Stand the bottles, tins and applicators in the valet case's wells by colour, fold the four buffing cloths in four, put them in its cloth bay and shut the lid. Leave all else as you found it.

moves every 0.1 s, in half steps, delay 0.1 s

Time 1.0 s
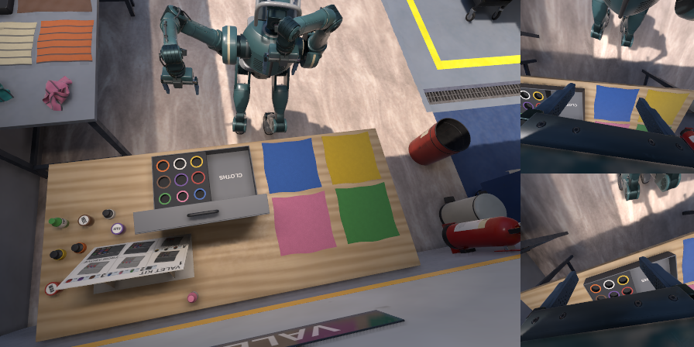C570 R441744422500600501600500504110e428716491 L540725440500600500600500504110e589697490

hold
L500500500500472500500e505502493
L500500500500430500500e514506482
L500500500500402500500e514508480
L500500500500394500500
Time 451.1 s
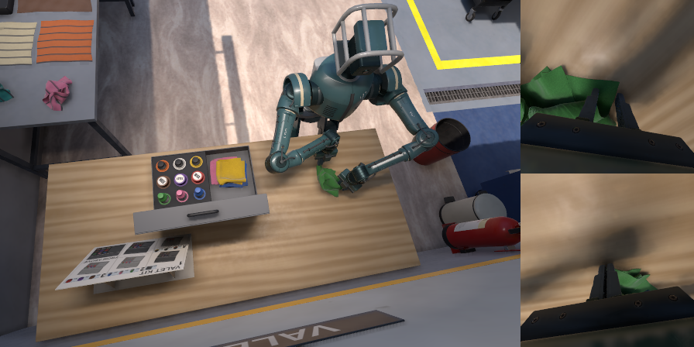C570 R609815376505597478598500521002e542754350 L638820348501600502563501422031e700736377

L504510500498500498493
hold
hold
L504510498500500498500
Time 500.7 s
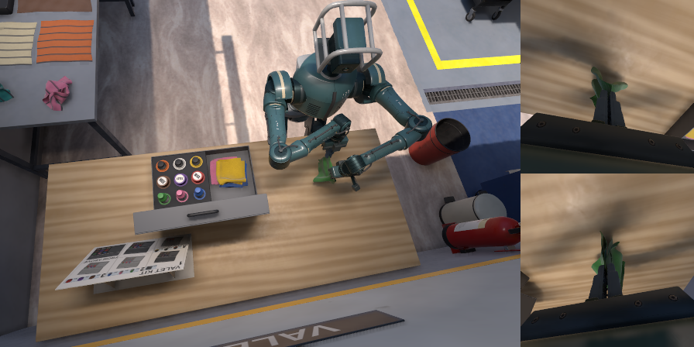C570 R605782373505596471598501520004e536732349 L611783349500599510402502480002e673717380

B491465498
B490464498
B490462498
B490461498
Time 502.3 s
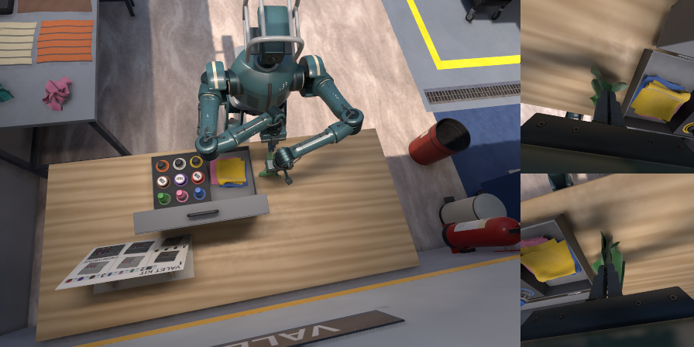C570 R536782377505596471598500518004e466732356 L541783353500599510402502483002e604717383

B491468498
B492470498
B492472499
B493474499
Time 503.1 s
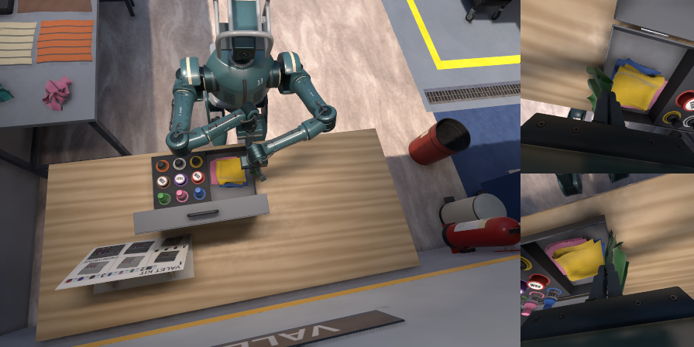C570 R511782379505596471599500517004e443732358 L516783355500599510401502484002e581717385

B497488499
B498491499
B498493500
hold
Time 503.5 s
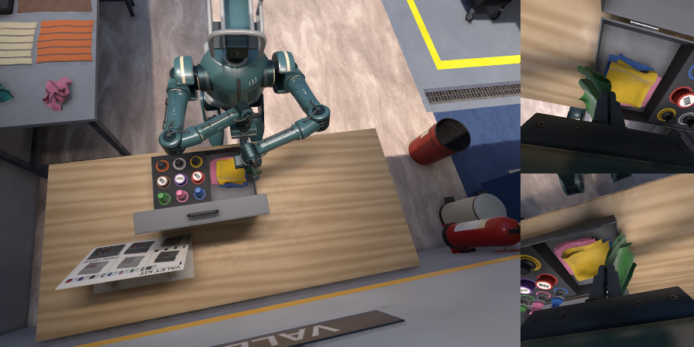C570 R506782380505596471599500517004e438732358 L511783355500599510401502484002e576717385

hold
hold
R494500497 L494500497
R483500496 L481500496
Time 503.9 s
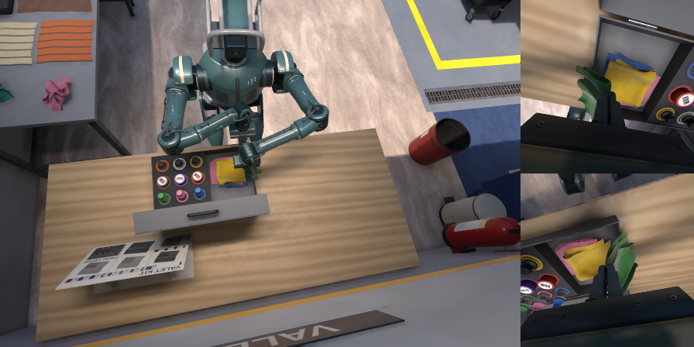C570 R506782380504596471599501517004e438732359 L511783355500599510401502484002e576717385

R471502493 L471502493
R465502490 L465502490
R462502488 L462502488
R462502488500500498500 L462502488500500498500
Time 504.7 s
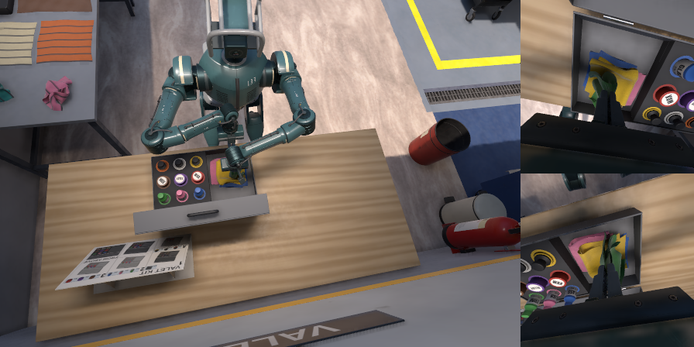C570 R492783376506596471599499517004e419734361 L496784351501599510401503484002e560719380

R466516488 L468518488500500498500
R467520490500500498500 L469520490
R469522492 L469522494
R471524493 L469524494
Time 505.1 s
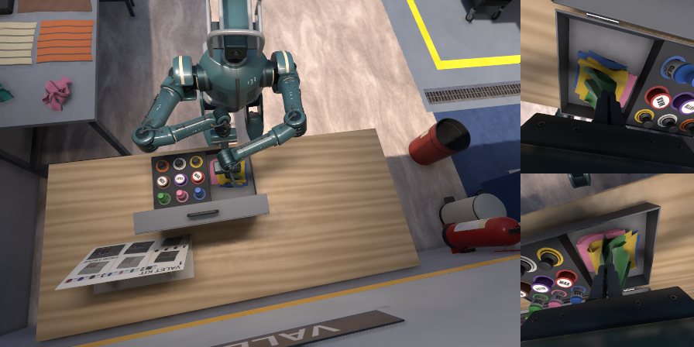C570 R484787373507595471598498517004e410738363 L489788349502599510401504484002e553722379

R471526495 L473526493
R471528495 L473528495500500498500
R473530495502500498500 L475530497
R475532495 L475532497
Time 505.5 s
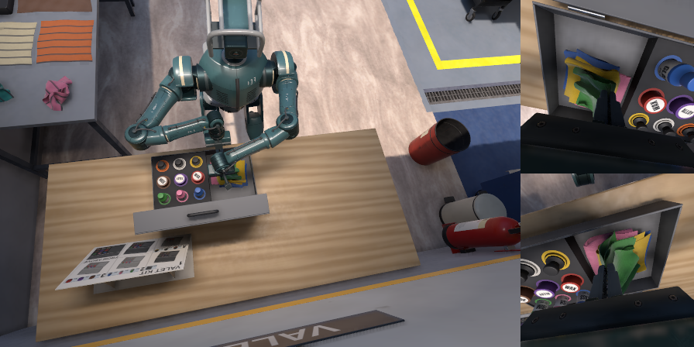C570 R479792372507596471598498517004e402742367 L483793348503599511401505484002e546727378

R477532497 L477534495
R479530496 L479532494e474514501
R484524498 L486524498
R490516497 L490514499
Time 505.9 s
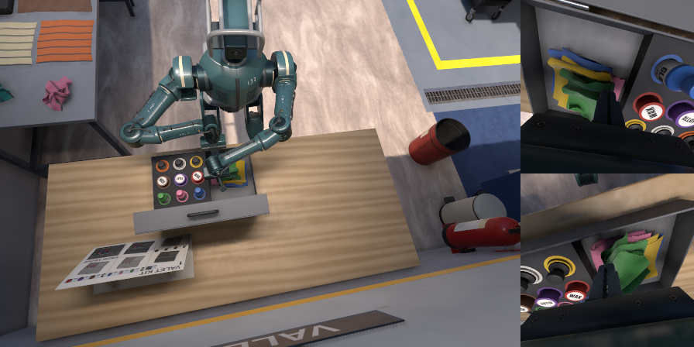C570 R474799371508596472598497517004e396745370 L479800347503599510401505484002e541730378

R496510498 L496508498
hold
R500500500
L500500500502500498500
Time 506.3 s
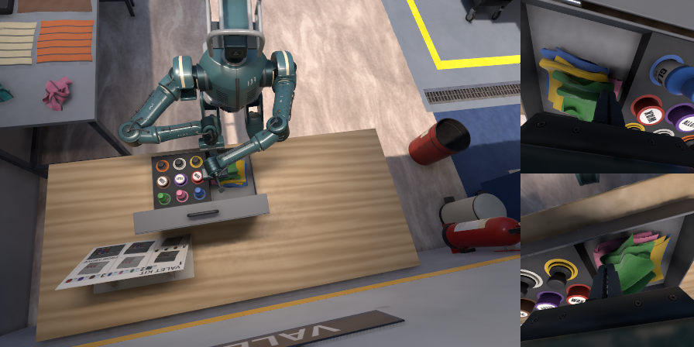C570 R473801371508596472598497517004e395746371 L478801347503599510401505484002e540731378

hold
hold
R500500500500500500518 L500500500500500500520
hold
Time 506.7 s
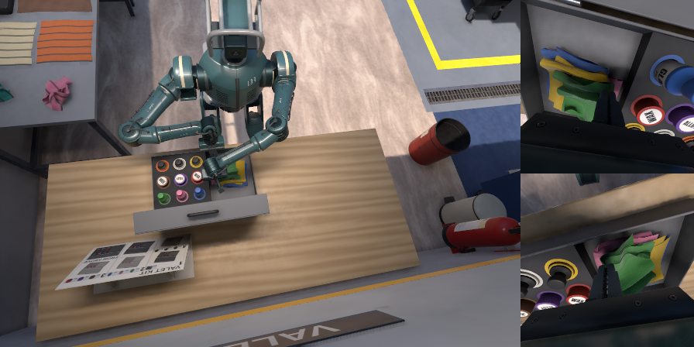C570 R473801371508596472598497517004e395746371 L478802347504599511401506484002e539731378

hold
hold
R500498500 L500498500
R498488500 L498488500
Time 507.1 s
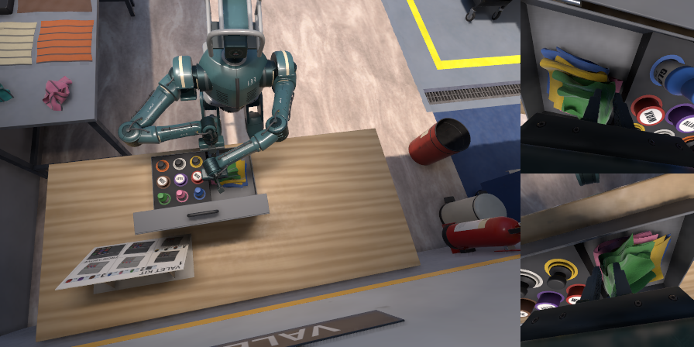C570 R473801371508596472598497517022e395746371 L478801347504599511401506484022e539731378

R498474500 L498474500
R498458500 L498458502
R498448500e498464500 L500448502e502486500
R500442502 L506442503e511466505
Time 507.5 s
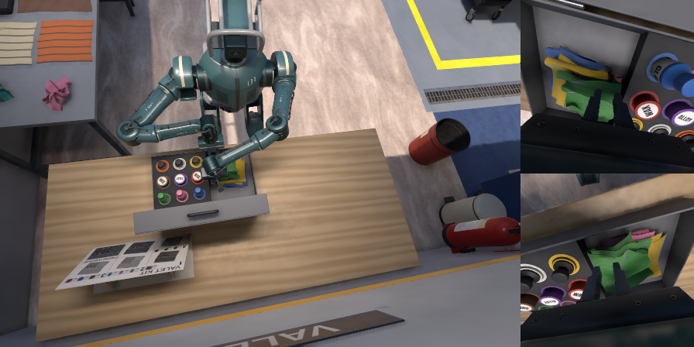C570 R473794371508596472598497517022e395741371 L478795347504599511401506484022e540728379

R504442503 L513442507e517458506
R509444505 L515442508e519460506
R509448505 L513450509e519472506
R504466503 L509468505e511482505
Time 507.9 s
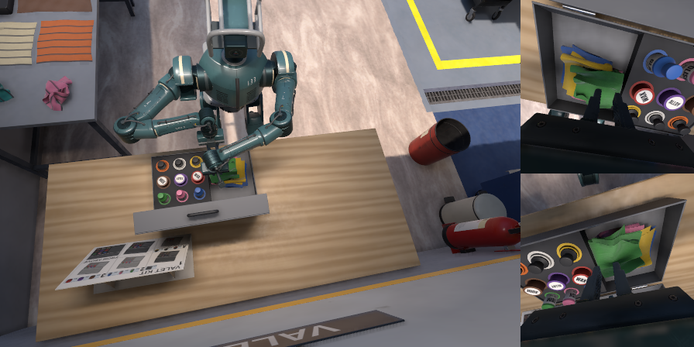C570 R474782372508596472598497517022e397733370 L480783348504599511401506484022e543720380

L502488502
L500500500500500500500
hold
hold
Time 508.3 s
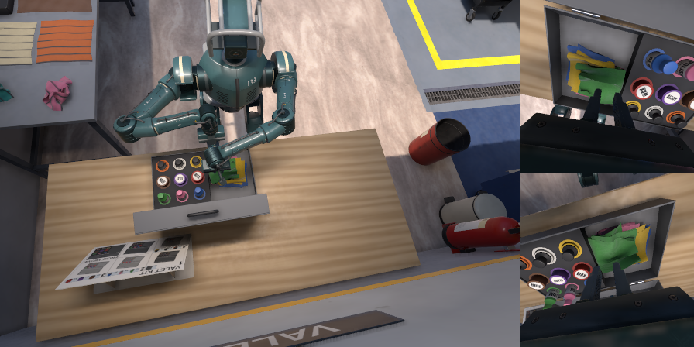C570 R474779372508596472598497517022e397733370 L481780349504599511401506484022e544719380

hold
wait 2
L498500500
hold
hold
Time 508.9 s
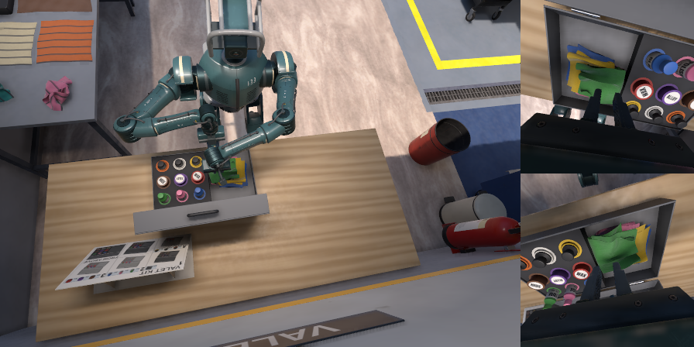C570 R474779372507596472598497517022e397733370 L481780349504599511401506484022e544719380

hold
R502502498500500500493 L515498504500492500538
L529496511500484500500
R504502500 L550492516498474500500
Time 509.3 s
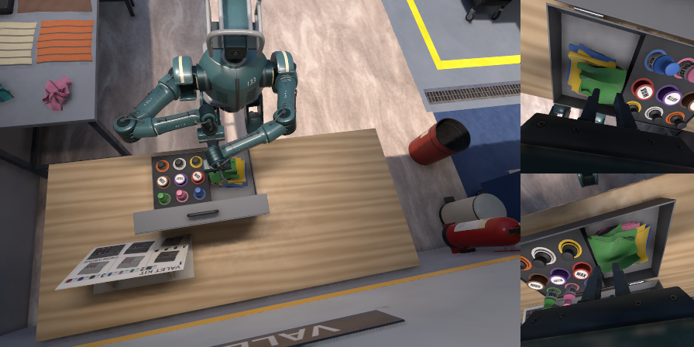C570 R474780372508596472598497517015e397733370 L484780350503599511403506478037e547719380

R504504500500500500494 L563492523498468500500e576474509
R506504499502500500500 L569490524498466498500e578472515
R506504499502500500497 L569490524498464498500e575476517
R508506497 L569490524498464498500e573478521
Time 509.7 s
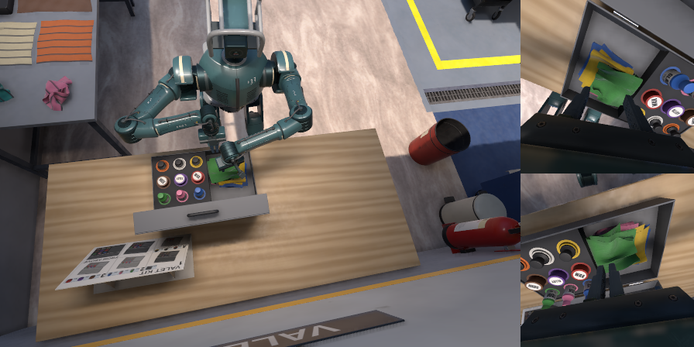C570 R475780372508596473598497517000e398733369 L497778354502600509411506455060e563713383

R510508497502500502500 L569490524500464500500e572480526
R512508497 L569492524500464500500e570482530
R514508496502500502500 L569494524500464498500e566484532
R516510496504500502500 L569494524498464498500e565486535
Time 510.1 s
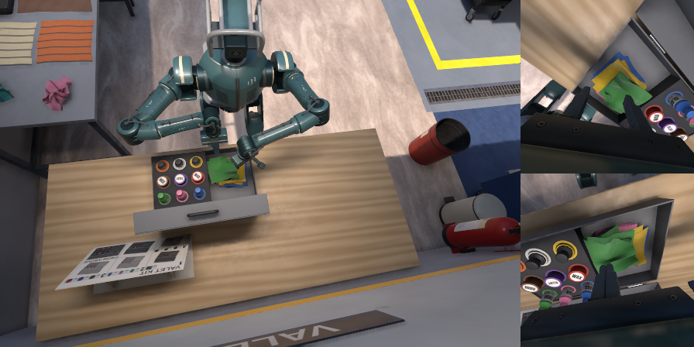C570 R478782371507596474598498517000e401734368 L512776360500600508426505433060e578709389

R520512496504500502500 L569496524498464498500e565488539
R523512493504500502500 L571496524498464498500e561488541
R525514493504500502500 L571496524500466498500e562492545
R523518493504500502500 L569496524498466498500e558494547
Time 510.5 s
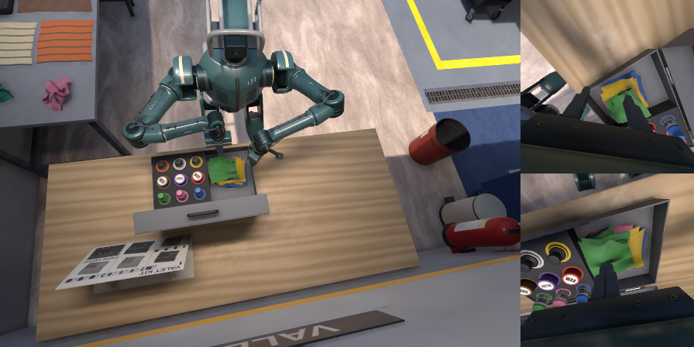C570 R482785370505597477599498517000e406735365 L527775365499600506446504416060e592707398

R521520493504500502500 L569498524498464498500e556498550
R519518494504500502500 L569498524498464498500e555500552
R517518494504500502500 L569498524500464498500e553500554
R519522494504500502500 L569498524500464498500
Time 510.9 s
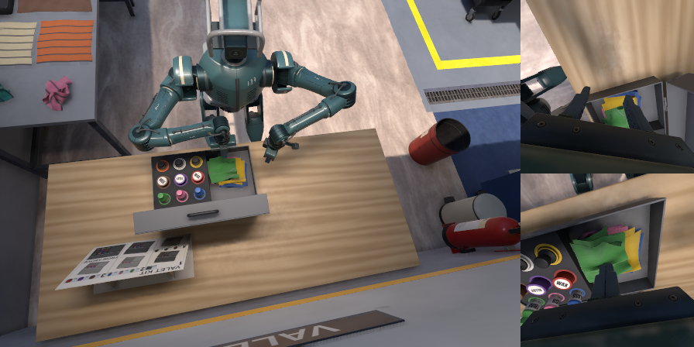C570 R486789369504598481599499517000e411737363 L542775370499600504470503405060e604707409

R521526493504500502500 L571500524498464498500
R523526493504500502500 L571500524498464498500
R524526495504500502500 L571500524498466500500
R524526495504498502500 L571500524498466498500e540518564
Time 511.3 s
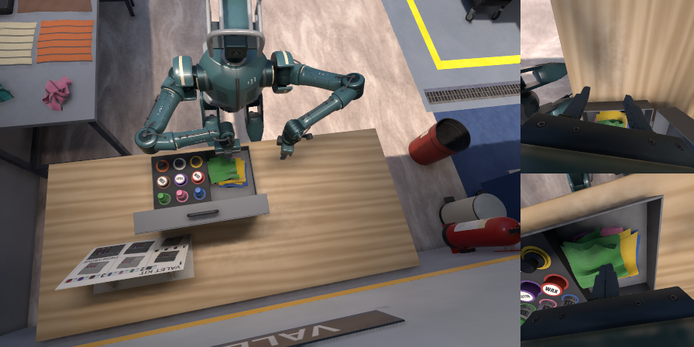C570 R491794367503599484599500517000e416740361 L556775375499600501496501400060e615711422

R521526493504500502500 L569500524498466498500e534518562
R517520494504500502500 L552498518500472498500
R512514497 L536500512500482500500
L517500506500492500500
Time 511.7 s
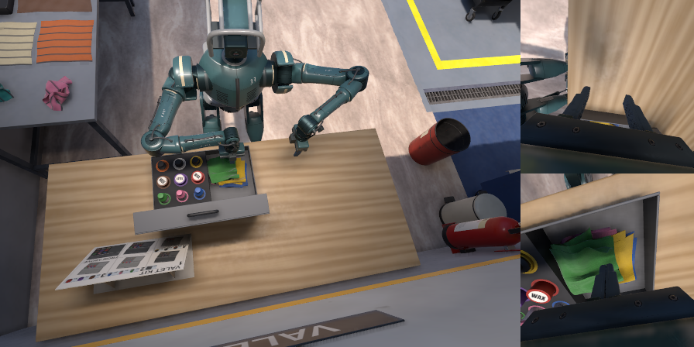C570 R495798366502599487598501517000e420743360 L568775379500600500516500401060e620714432

hold
R500500500 L500498500500500498500
L500500498
R500502498
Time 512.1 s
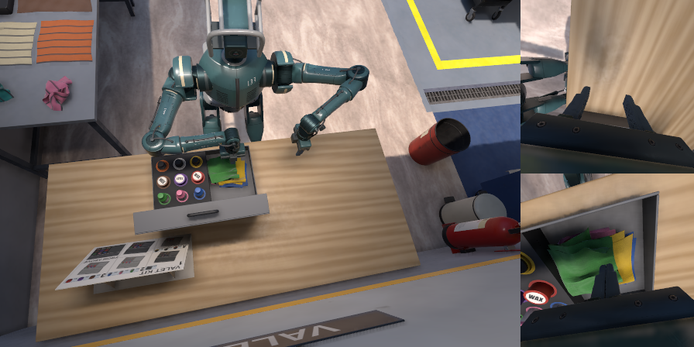C570 R495799366502599487598500517000e420743360 L568775379500600500517500401060e621715433

R500506498
R498514498
R498522498
R498528498
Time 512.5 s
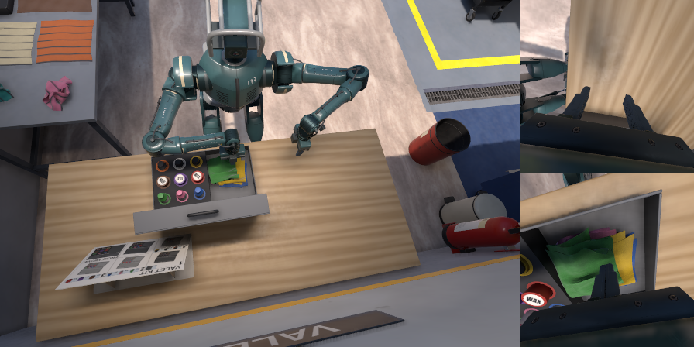C570 R495801366502599486598500517000e420745360 L568775379500600500517500401060e621715433

R498532498
R498532498
R500530498
R500530498
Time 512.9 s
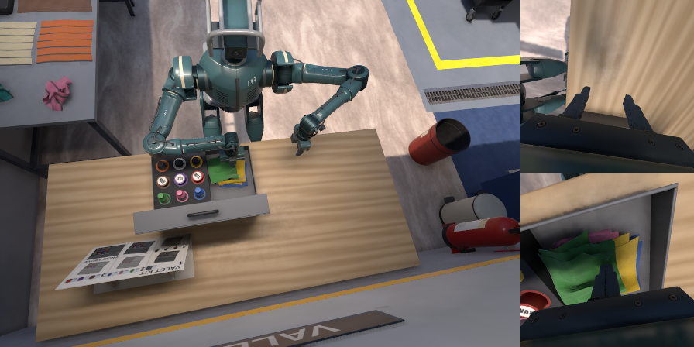C570 R495808365502599487598500517000e420748361 L568775379500600500517500401060e621715433

R500524498
R498516500
hold
R500502500
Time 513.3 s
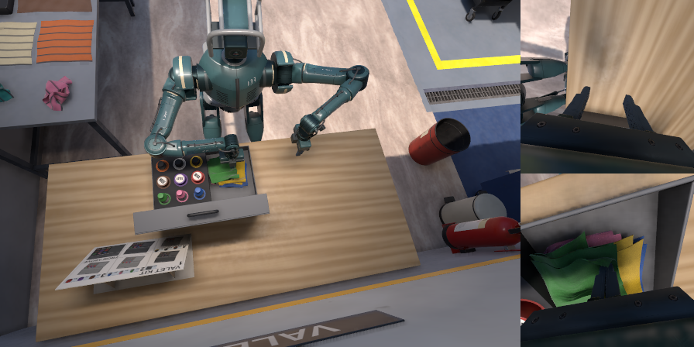C570 R494812365502599487598500517000e419750361 L568775379500600500517500401060e621715433

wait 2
R498502502
R499504506
R497502510
R497502512
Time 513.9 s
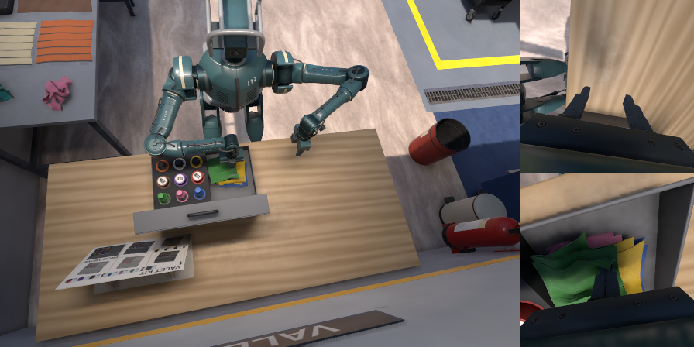C570 R494812366502599487598500517000e419751361 L568775379500600500517500401060e621715433

R496502515
R496502515
R496500515
R496500515
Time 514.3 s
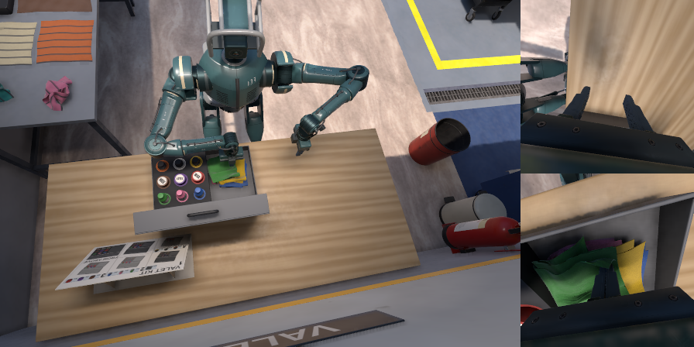C570 R493812369502599486598500517000e419751361 L568775379500600500517500401060e621715433

hold
hold
hold
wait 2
R502500496
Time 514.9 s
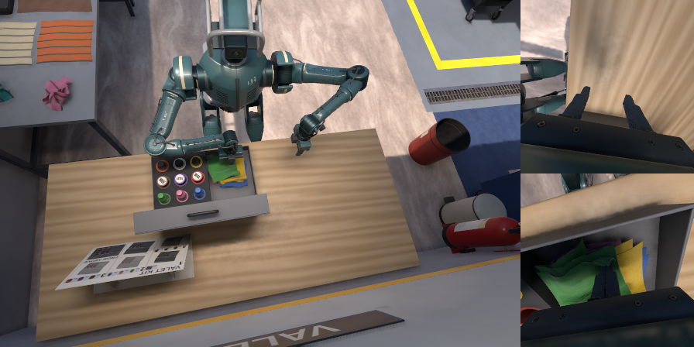C570 R493812370502599487598500517000e419751361 L568775379500600500517500401060e621715433

R503500492
R505500487
R504500485e500492498
R504500485
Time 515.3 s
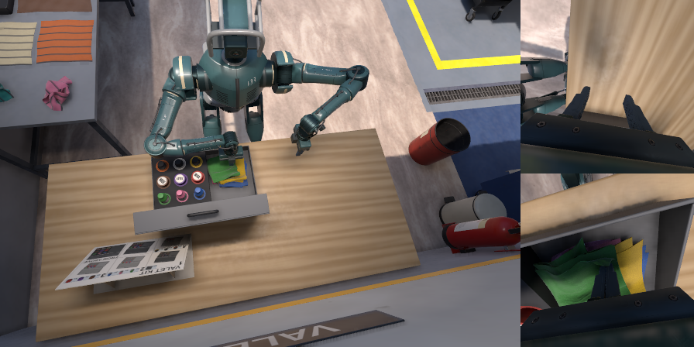C570 R494812368502599487598500517000e419751361 L568775379500600500517500401060e621715433

R503500488
R502500486
R502500486
R503500492
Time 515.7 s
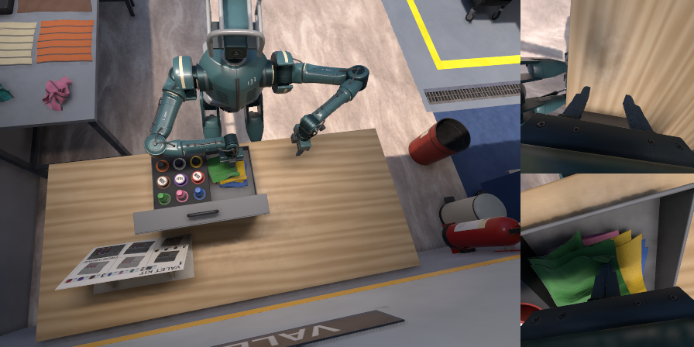C570 R494812365502599487598500517000e419750361 L568775379500600500517500401060e621715433

hold
hold
hold
R500488498
R498476498
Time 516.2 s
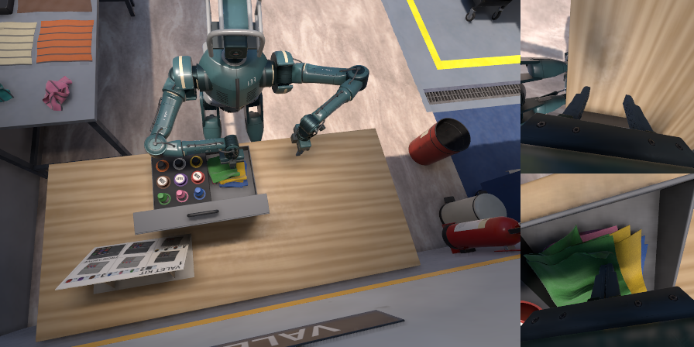C570 R495812365502599487598500517000e420750361 L568775379500600500517500401060e621715433

R498460498
R498450498
R498442496
R498446496
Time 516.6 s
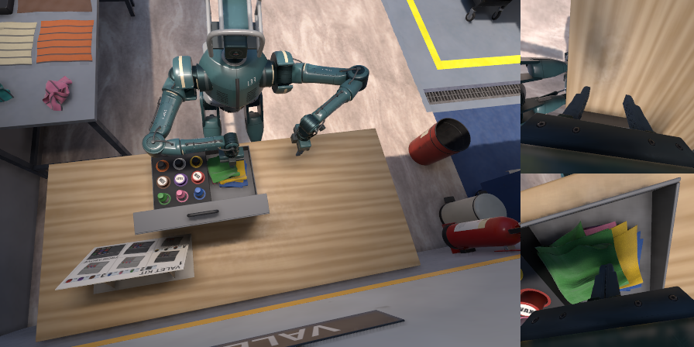C570 R494803364502599486598500517000e419745361 L568775379500600500517500401060e621715433

R498466496
hold
hold
hold
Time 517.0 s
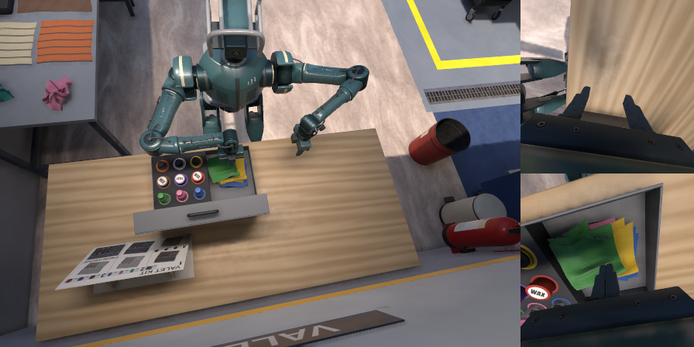C570 R494797364502599487598500517000e418743361 L568775379500600500517500401060e621715433

R500502502500492502530
R500502504500482502500
R501502506500472504500e502494500
R501504506498466504500
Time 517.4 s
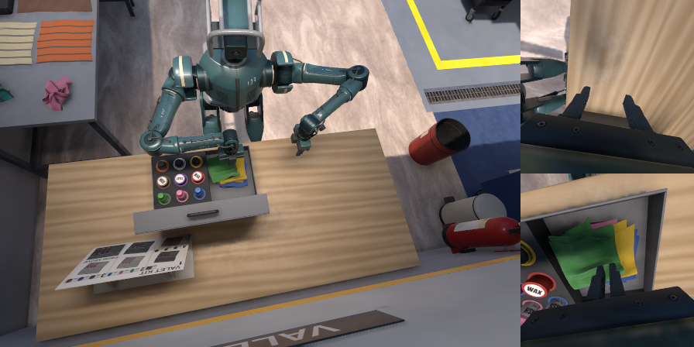C570 R494798364502599487596502529018e418742361 L568775379500600500517500401060e621714433

R501504508498462504500
R499506508501462506500
R499502508499462506500
R501504508499462506500
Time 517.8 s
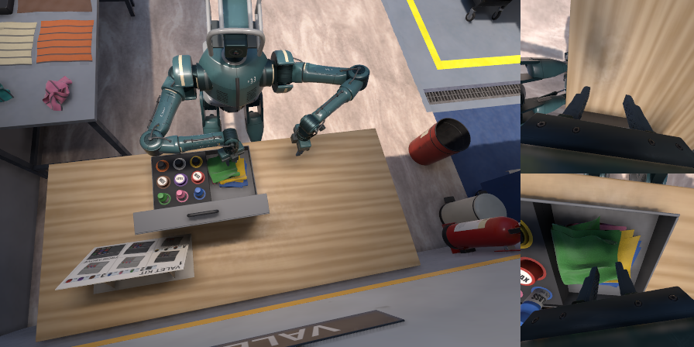C570 R494799366502599487584506554030e419742361 L568775379500600500517500401060e621714433

R501504508498460504500
R499504508500460504500
R499504508499462506500
R501504508499462506500
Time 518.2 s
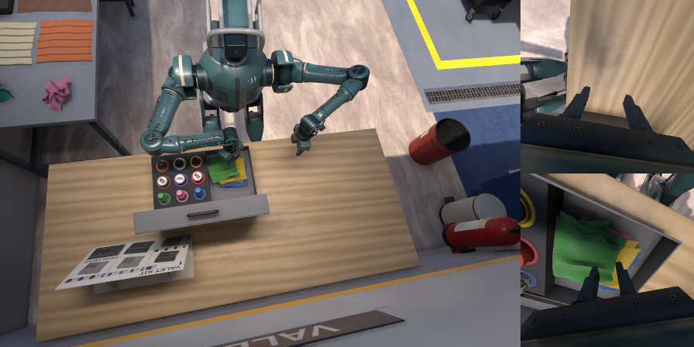C570 R494799368502599487565509576030e419742360 L568775379500600500517500401060e621714433

R501502508499462506500e504488498
R501502508500462504500
R499504508500462504500
R499504508499462506500
